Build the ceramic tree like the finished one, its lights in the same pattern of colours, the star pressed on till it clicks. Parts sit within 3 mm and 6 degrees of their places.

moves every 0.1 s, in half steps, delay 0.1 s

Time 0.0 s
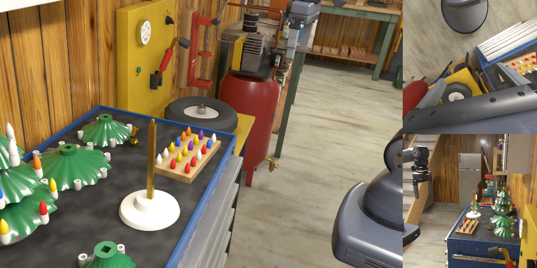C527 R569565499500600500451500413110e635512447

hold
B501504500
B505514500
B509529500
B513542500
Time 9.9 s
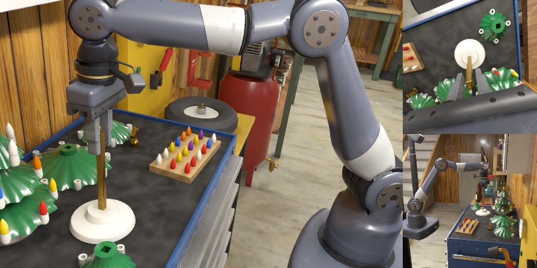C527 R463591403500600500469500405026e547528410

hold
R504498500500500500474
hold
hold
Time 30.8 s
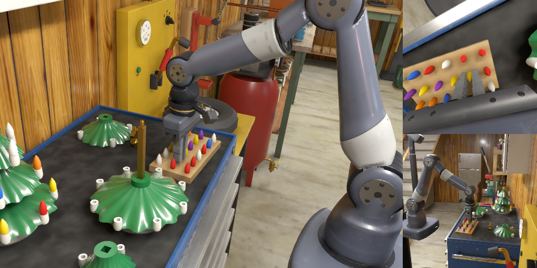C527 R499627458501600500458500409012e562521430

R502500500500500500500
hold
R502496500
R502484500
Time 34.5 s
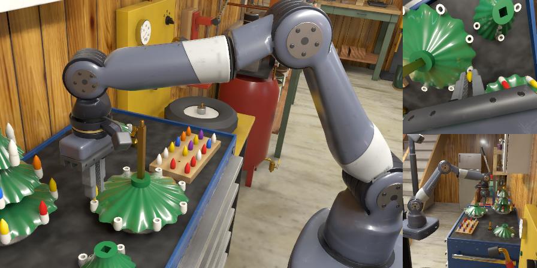C527 R460614401500600500458500409012e541533408

R502508502
R502510502
R502514500
R504514500
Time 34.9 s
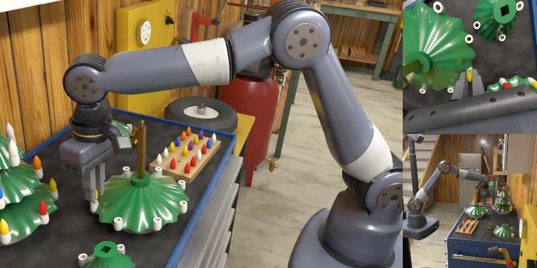C527 R460616401500600500458500409012e541533408

R504516501
R502516500
R502520500
hold
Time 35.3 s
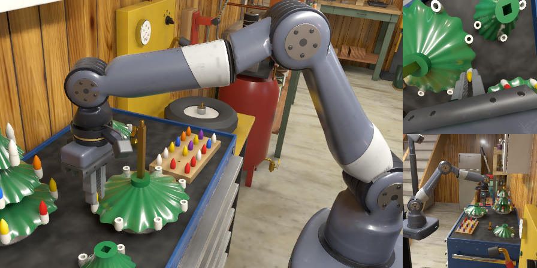C527 R460618401500600500458500409012e540534408

hold
R502506500
R502500500500500500510
R502498500500500500509
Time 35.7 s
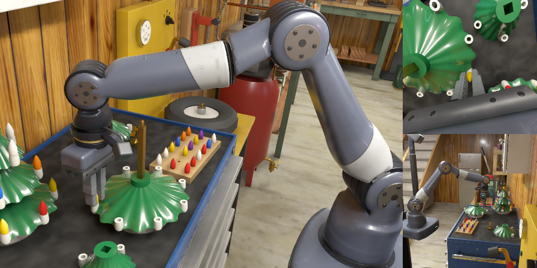C527 R460618401500600500458500409012e540534408

hold
R502498502
hold
R502498502
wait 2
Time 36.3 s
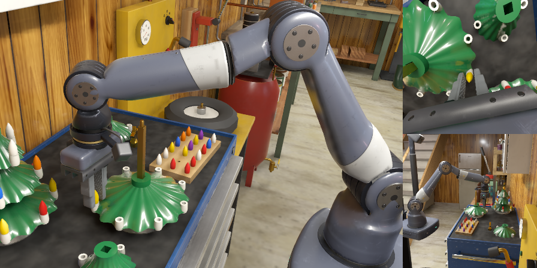C527 R460618401500600500458500409021e540534408

R502484502
R502466504
R505442511500502500500
R511426527500504500500
R523430560500506500500
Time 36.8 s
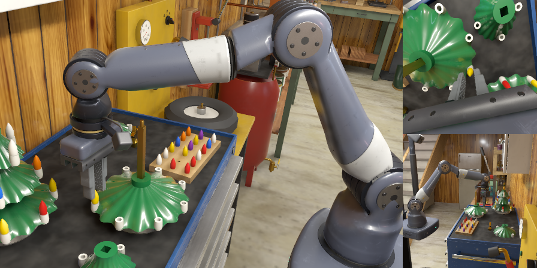C527 R460610403500600500457500410021e543531410

R533450591500508500503
R542478610500508500500
R548500615500508500500
R560516609500508500500
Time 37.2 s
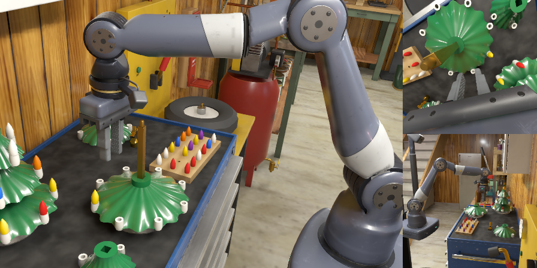C527 R466601419500600500453500412024e549527416

R569522598500508500500
R581530587502508500500
R588540576502508500500
R582548558500506500500
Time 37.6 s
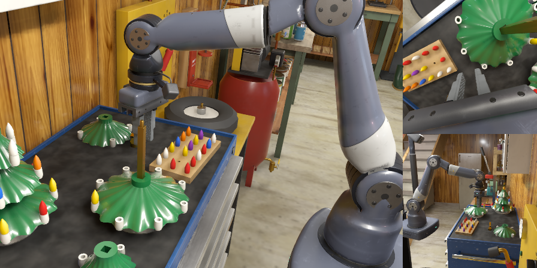C527 R481606440500600500448500415024e559522423

R566552544500506500500
R542546527
R520534512502502498500
R506518503
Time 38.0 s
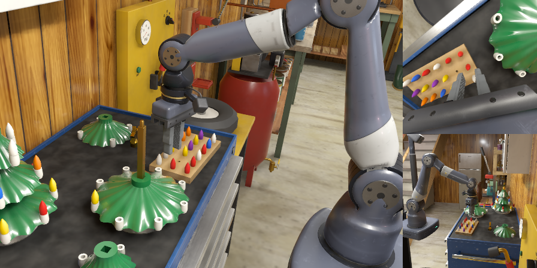C527 R495618450500600500444500417024e565519426

R502506500500502500500
hold
hold
hold
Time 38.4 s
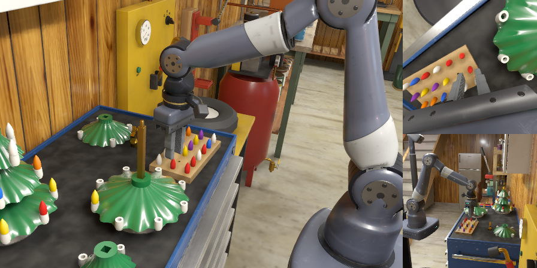C527 R495619450500600500443500418024e565519426

hold
hold
R500500500
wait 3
R502514500
R504528500
